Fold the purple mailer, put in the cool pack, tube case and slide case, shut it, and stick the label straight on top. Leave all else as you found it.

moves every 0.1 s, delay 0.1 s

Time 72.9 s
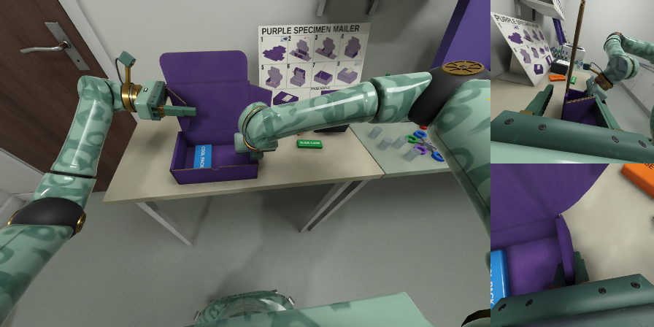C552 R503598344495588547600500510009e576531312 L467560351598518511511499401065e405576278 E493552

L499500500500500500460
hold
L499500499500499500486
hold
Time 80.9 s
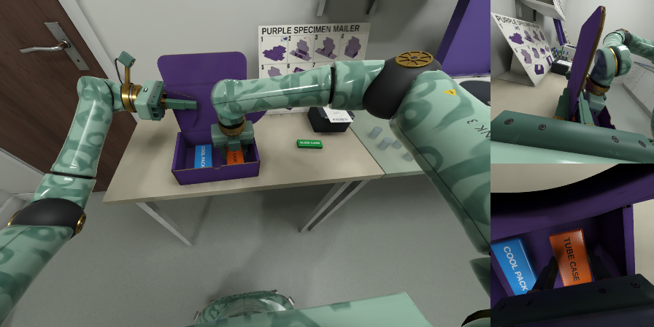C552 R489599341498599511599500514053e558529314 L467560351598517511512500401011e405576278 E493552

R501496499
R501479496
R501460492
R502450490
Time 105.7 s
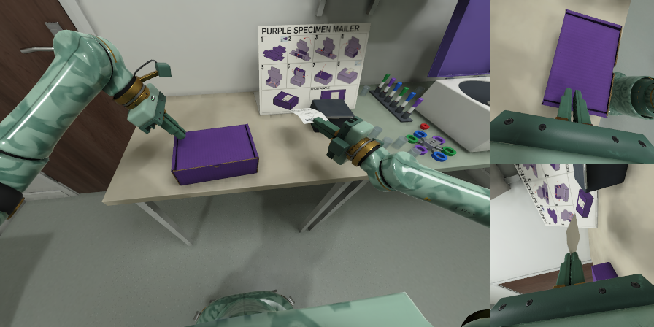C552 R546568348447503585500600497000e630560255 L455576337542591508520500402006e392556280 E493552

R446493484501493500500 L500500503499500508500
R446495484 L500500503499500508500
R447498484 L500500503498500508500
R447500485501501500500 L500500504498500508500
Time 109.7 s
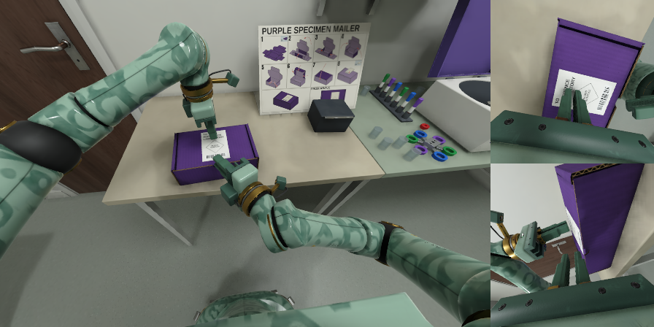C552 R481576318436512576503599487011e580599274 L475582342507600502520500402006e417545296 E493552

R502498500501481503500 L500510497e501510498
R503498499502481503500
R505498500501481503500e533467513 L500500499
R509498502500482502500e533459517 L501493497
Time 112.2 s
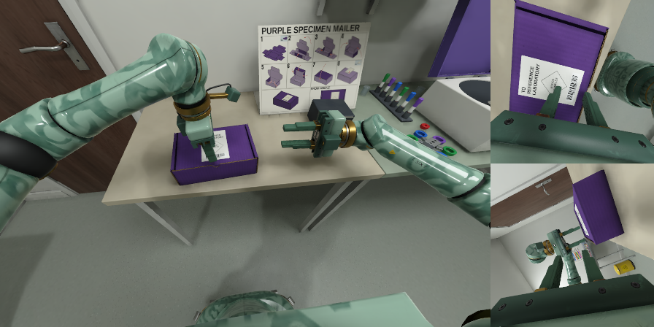C552 R522567331400504500504598483050e620567272 L474579325508600502520500402046e407543292 E493552

L456484491502500492500e458506473
L455486491502500491500e458506469
L455485491502500491500e461504467
L455486491501500492500e465503466
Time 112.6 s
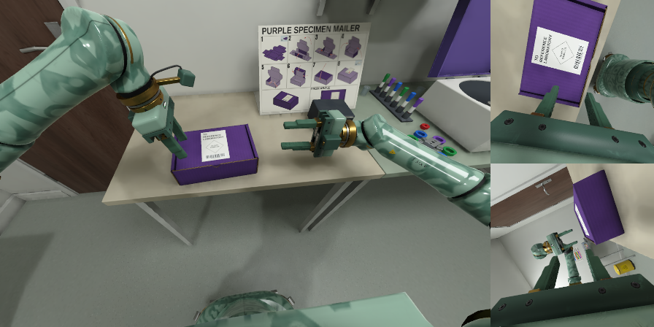C552 R522567331400504500504598483050e620567272 L457571322520598505521501402050e390544281 E493552

L455486491501500492500e469502465
L458486491502500493500
L473491494501500495500
L491497498
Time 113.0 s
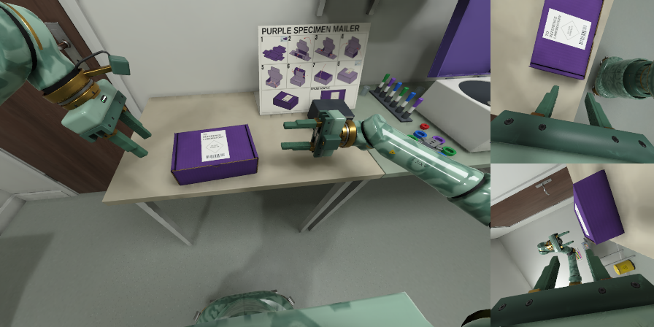C552 R522567331400504500504598483050e620567272 L438566318532594507521500402050e376545267 E493552

hold
L501500500500500501500
hold
hold
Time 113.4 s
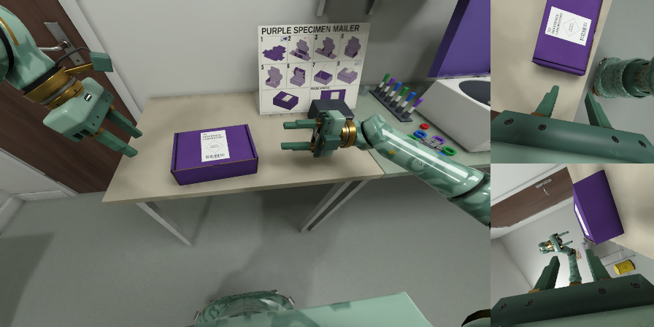C552 R522567331400504500504598483050e620567272 L436565318534594507521500402050e375545265 E493552

hold
hold
hold
hold
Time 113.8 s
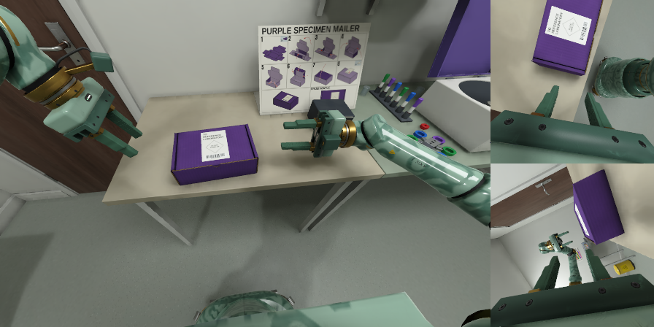C552 R522567331400504500504598483050e620567272 L436565318533594507521500402050e375545265 E493552

hold
hold
hold
hold
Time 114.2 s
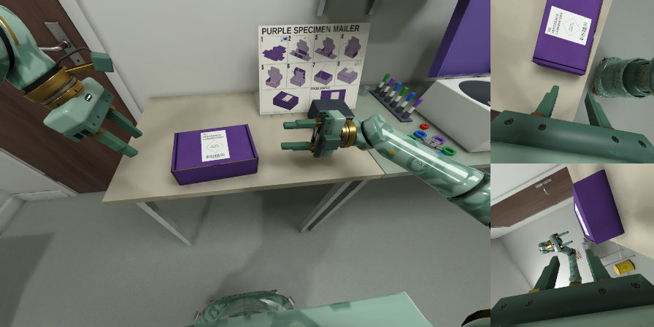C552 R522567331400504500504598483050e620567272 L436565318533594507521500402050e375545265 E493552

done
